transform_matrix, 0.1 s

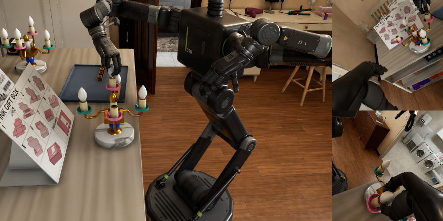R 412 -101 1104, 1 2 -100, -16 99 2, 25, tips 15 27 124, 24 66 125, 6 67 125, -10 40 59, -21 40 53. L 236 340 1183, 0 0 -100, -94 34 0, 96, tips 15 12 123, 21 -106 124, 4 -106 125, -13 -107 122, -28 -104 102. Base. Camera 889 991 1652, -48 -70 -52, -84 54 5
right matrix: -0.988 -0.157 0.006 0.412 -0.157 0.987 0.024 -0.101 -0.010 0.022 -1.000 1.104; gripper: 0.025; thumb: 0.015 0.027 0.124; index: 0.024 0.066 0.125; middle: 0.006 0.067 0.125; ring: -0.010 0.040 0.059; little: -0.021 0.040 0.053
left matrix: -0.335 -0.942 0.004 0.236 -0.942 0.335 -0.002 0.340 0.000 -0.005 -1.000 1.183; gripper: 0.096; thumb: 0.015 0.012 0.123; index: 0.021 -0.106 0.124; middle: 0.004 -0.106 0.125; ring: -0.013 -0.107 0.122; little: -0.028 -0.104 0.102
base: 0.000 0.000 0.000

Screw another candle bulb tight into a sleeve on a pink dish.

right matrix: -0.959 0.283 0.012 0.411 0.283 0.959 0.030 -0.100 -0.003 0.032 -0.999 1.104; gripper: 0.010; thumb: 0.016 0.039 0.121; index: 0.023 0.060 0.124; middle: 0.006 0.062 0.123; ring: -0.010 0.041 0.058; little: -0.021 0.040 0.052
left matrix: -0.335 -0.942 0.006 0.236 -0.942 0.335 -0.001 0.341 -0.001 -0.006 -1.000 1.183
